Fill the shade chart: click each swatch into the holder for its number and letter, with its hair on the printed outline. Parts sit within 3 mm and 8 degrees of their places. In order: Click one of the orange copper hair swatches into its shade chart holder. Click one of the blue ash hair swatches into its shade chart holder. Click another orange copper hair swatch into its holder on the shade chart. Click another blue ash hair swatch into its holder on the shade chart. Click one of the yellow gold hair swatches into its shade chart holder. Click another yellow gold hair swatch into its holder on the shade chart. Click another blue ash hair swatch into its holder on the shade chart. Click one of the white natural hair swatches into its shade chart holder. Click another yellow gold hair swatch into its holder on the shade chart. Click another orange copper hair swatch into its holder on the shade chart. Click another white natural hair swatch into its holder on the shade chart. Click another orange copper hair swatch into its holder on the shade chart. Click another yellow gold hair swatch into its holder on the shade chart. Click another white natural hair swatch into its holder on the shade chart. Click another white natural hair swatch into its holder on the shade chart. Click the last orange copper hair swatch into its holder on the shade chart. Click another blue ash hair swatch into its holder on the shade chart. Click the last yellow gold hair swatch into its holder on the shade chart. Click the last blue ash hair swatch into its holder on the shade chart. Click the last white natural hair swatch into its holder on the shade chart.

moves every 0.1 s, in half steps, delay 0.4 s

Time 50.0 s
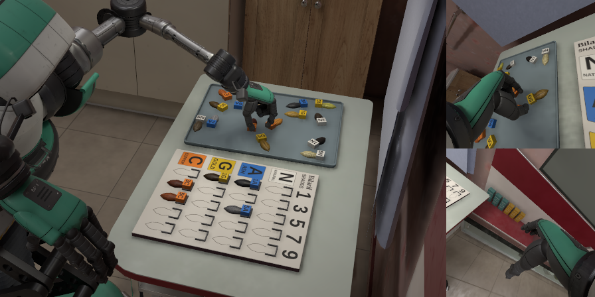C538 R452657387500600500597500474096t515488623i521606624m504606625r487607622l472604602e374667368 L531725562504600501406504467017t515475624i515431626m506456574r490460566l479461559e443673612

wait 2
L503512490
L505524481
L507528483500498500500
L502524492t500499501i500504500
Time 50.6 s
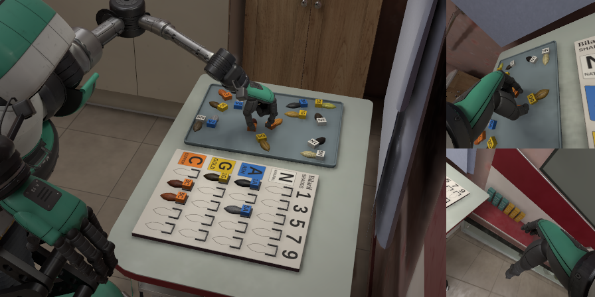C538 R452657387500600500597500474096t515488623i521606624m504606625r487607622l472604602e374667368 L531725563504600501405504468017t515475624i515431626m506456574r490460566l479461559e442674612

L501516498t500496501i500506500
L500510500i500506499
Lt500494500i500507500
Lt500495499i500505499
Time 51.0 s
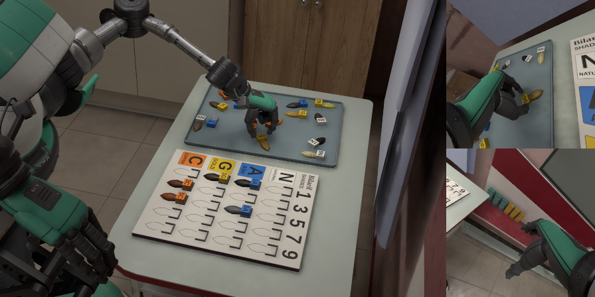C538 R452657387500600500597500474096t515488623i521606624m504606625r487607622l472604602e374667368 L532730560504600501406504467016t515475624i515431626m506456574r490460566l479461559e444673610

Lt501486496i502513496m500500498r500500498l500500498
Lt502478493i504520492m500500497r500500497
L500490500t502476491i504522491m500500497r500500497l501500497
L498478499t502475491i503523491m500500497r500500497
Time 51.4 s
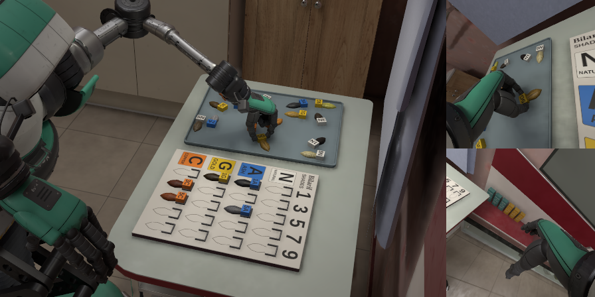C538 R452657387500600500597500474096t515488623i521606624m504606625r487607622l472604602e374667368 L532732560504600501406504467011t515472625i515437626m506456574r490460566l479461559e445673610

L497464495500506500500m500500497r500500497l501499498
L493456488500512500500i504523491m500500497r500500497l500500498
L486460469499530502500
L476470450499548504500t503476492m500500497r500499497l500500498
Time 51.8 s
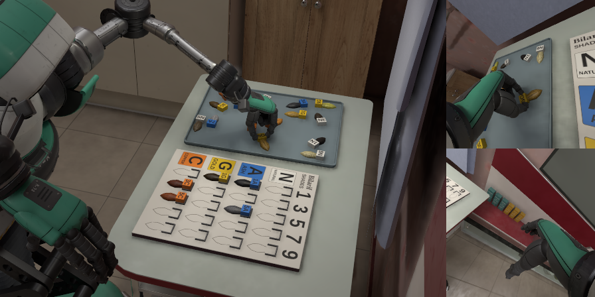C538 R452657387500600500597500474096t515488623i521606624m504606625r487607622l472604602e374667368 L532730560504600501406504467009t515471624i515438625m506456571r490460562l479461556e445673610

L467484431498564506500
L462494419498576506500m500500497l500499498
L459500414500582506500m500500497r499499498
L459500414500584506500
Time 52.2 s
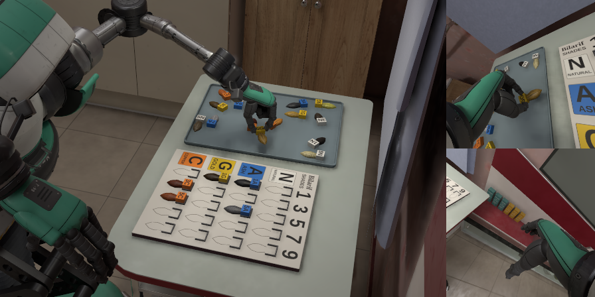C538 R452657387500600500597500474096t515488623i521606624m504606625r487607622l472604602e374667368 L530723555503600501402503482009t515471624i515438625m506456568r490460560l479461554e443673611

L460500412501584504500m500499498r500499499l500499499
L458500412501582504500
L458500410503582505500
L458500410503582505500e555474459
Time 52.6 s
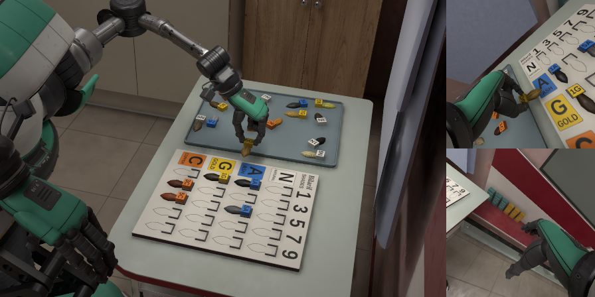C538 R452657387500600500597500474096t515488623i521606624m504606625r487607622l472604602e374667368 L522721539499600501407499536009t515471625i515438625m506456564r490459557l478460552e443673611

L456502409503584503500e560472448
L458504412503582503500
L459510416505578504500
L461514423504572501500
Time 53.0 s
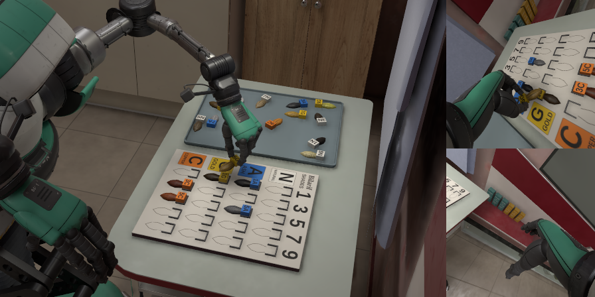C538 R452657387500600500597500474096t515488623i521606624m504606625r487607622l472604602e374667368 L513721520498600505443495582009t515471625i515438625m506455563r490458556l478459551e450671607

L469516438502558499500
L477516454502542501500e533500453
L486510474500526500500e518494472
L493504488500512500500e508498488
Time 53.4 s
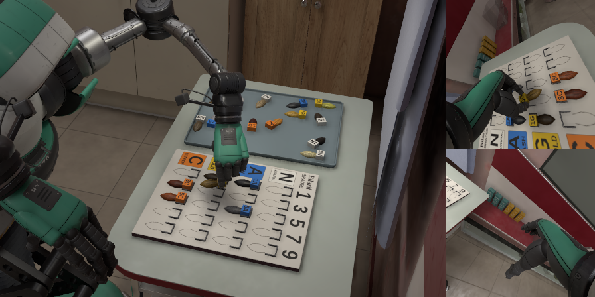C538 R452657387500600500597500474096t515488623i521606624m504606625r487607622l472604602e374667368 L504723503500600510498490600009t515471625i515438625m506455563r490458556l478459551e462666595

L497500497500504500500
hold
L499502502
hold
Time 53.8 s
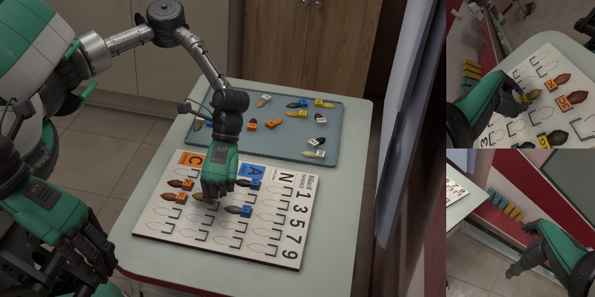C538 R452657387500600500597500474096t515488623i521606624m504606625r487607622l472604602e374667368 L500726494503599511525489596009t515471625i515438625m506455563r490458556l478459551e470666585

L500500500
hold
hold
hold
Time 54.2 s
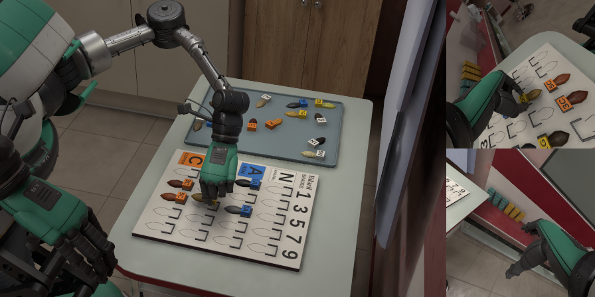C538 R452657387500600500597500474096t515488623i521606624m504606625r487607622l472604602e373667368 L500726494503599511526489596009t515471625i515438625m506455563r490458556l478459551e470666585

L498508499501500498500
L498516499
L498516501
L500510500
L499504498
L500502494498500499500
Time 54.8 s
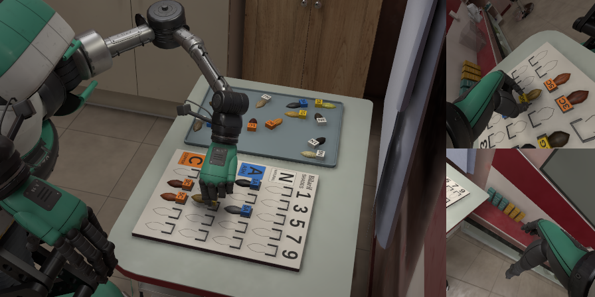C538 R452657387500600500597500474096t515488623i521606624m504606625r487607622l472604602e373667368 L500727494503599511526488596009t515471625i515438625m506455563r490458556l478459551e470667585

L501502498489500501500
L501504502482500505500
L503506505479500507500
L503508505482500505500
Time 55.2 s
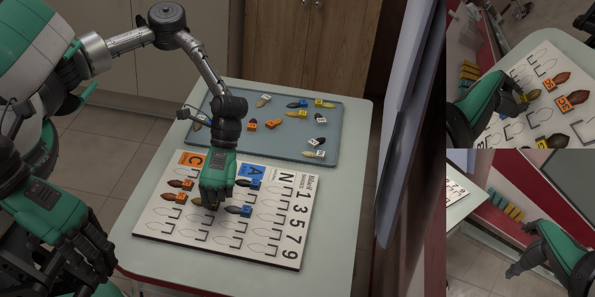C538 R452657387500600500597500474096t515488623i521606624m504606625r487607622l472604602e373667368 L500729494503599511526489596009t515471625i515438625m506455563r490458556l478459551e471668584

L501514502
L499520502496500501500
L499522502
hold
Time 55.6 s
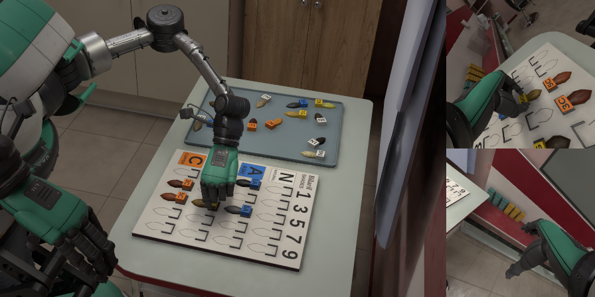C538 R452657387500600500597500474096t515488623i521606624m504606625r487607622l472604602e373667368 L500730494500600499526501596010t515471625i515438625m506455563r490458556l478459551e469671588

L500512500501500502500
L500500500
L500496500e500492500
L499494502
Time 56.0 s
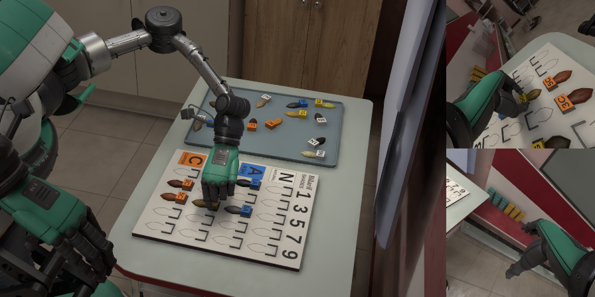C538 R452657387500600500597500474096t515488623i521606624m504606625r487607622l472604602e373667368 L500730494500600495526505596010t515471625i515438625m506455563r490458556l478459551e468673589

hold
L498494499
hold
hold
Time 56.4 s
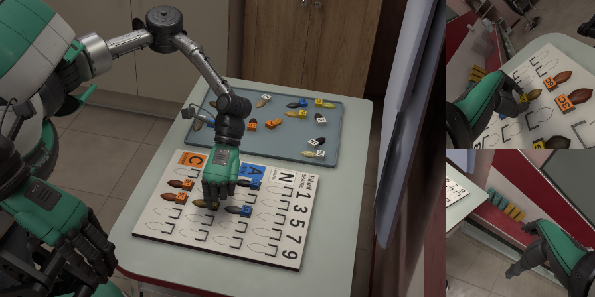C538 R452657387500600500597500474096t515488623i521606624m504606625r487607622l472604602e374667368 L500730494499600496526504596010t515471625i515438625m506455563r490458556l478459551e468672589

L500498500t502481494i503518494r499499500
L500500500t501494498i501506498r500499500
Lt500501500i500499500r500501500
L500496500t500501500i500499500r500501500
L500490500t500501500i500499500
L499482502t500502500i500498500
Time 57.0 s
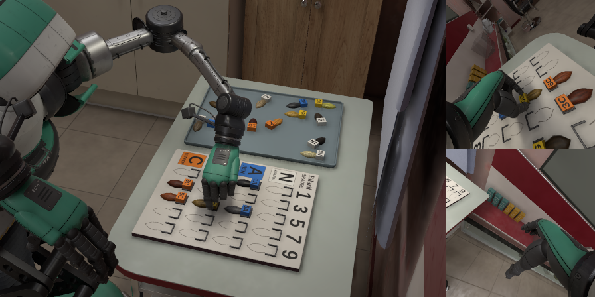C538 R452657387500600500597500474096t515488623i521606624m504606625r487607622l472604602e374667368 L500730494499600496526504596010t515471625i515438626m506455563r490457556l478459551e468672589

L500476508500496500500t500504500i500495500m500500502r500500501l500501501
L503472519500492500500t500503500r500502503l500501504
L508474546501480502500t500501500m500501507r500501506l500501503
L513480574501468502500m500500506r500501504l501501506
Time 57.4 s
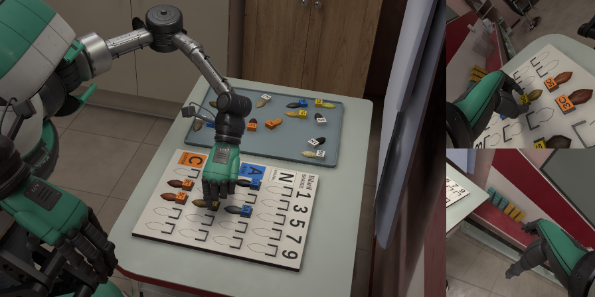C538 R452657387500600500597500474096t515488623i521606624m504606625r487607622l472604602e374667368 L500728494499600496526504596014t515474625i515435626m506455563r490458556l478459551e468672590

L516488602501458504500t500499500r500500503l501501504e428506574
L517496619501452504500m500500502r500500502l501501504e416512574
L520498626501448504500m500500502r500500502
L522500626501446504500m500500502r500500502
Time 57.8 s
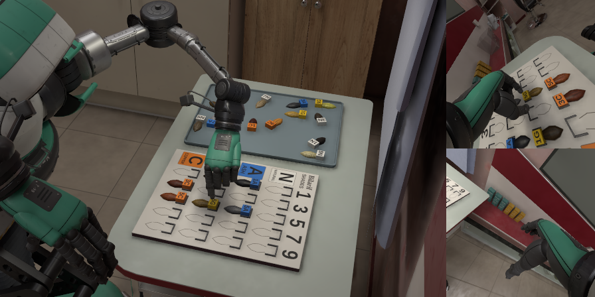C538 R452657387500600500597500474096t515488623i521606624m504606625r487607622l472604602e374667368 L502723501499600496516504599018t515476625i515431626m506456568r490460561l478460555e465671594

L522500626501446504500m500500502r500500502
L522500624499448504500r500500502
L522500626499448504500m500500502
L522500626499446504500e429528518
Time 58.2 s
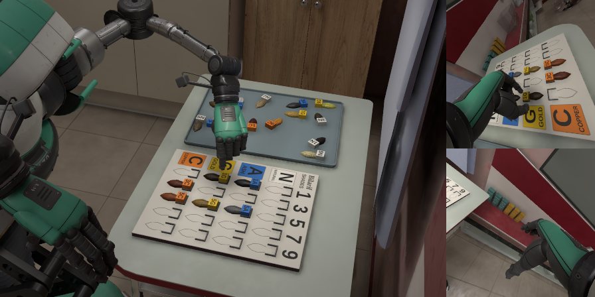C538 R452657387500600500597500474096t515488623i521606624m504606625r487607622l472604602e373667368 L506722525498600495480505598018t515476625i515431626m507456571r490460564l479461559e448674609

L520498626499446502500m500501501e434530513
L520500626499448502500e444524510
L520498626499448504500e453514506
L518502625499448504500e462510504
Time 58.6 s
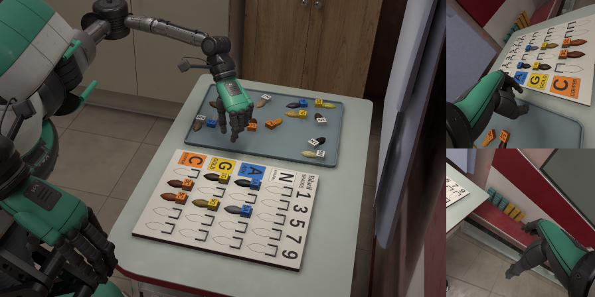C538 R452657387500600500597500474096t515488623i521606624m504606625r487607622l472604602e374667368 L511722555497600492440505580018t515476625i515431626m507456574r490460566l479461560e426680618

L519506619498450501500e468510502
L518512609498454499500
L514512585500462500500
L510512563500472500500
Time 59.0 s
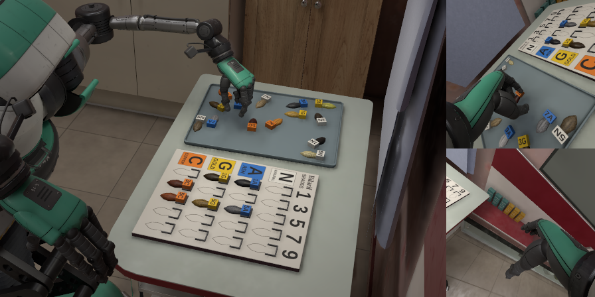C538 R452657387500600500597500474096t515488623i521606624m504606625r487607622l472604602e374667368 L514722578498599489417504555017t515476625i515431626m507457574r490460566l479461560e417684619

L507506537500484500500
L504504518502492501500
L501500504
L500500500
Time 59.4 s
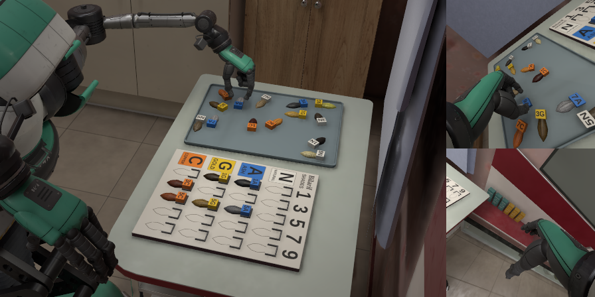C538 R452657387500600500597500474096t515488623i521606624m504606625r487607622l472604602e374667368 L518725598501599487404505527017t515476625i515431626m507457574r490460566l479461560e412685620

hold
L500500500
hold
hold
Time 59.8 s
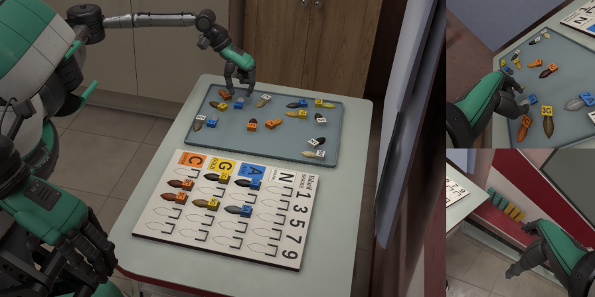C538 R452657387500600500597500474096t515488623i521606624m504606625r487607622l472604602e374667368 L518725602502599488402504521017t515476625i515431626m507457574r490460566l479461560e411685620

hold
L495510486498500499500
L494522476496500499500
L494528478
L497524489t500496500i500504500
L499518498t500494500i500506500
L500510500t500494500i500507500
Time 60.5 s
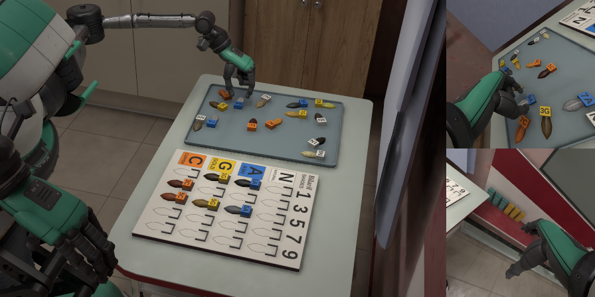C538 R452657387500600500597500474096t515488623i521606624m504606625r487607622l472604602e374667368 L518727600502599487402505522017t515476625i515431626m507457574r490460566l479461560e411685620

L500504500t500495500i500507500
Lt501495498i501507498
Lt501486496i502515495m500500498r500500498l500500498
L498500499t502478492i504522491m500500497r500500497
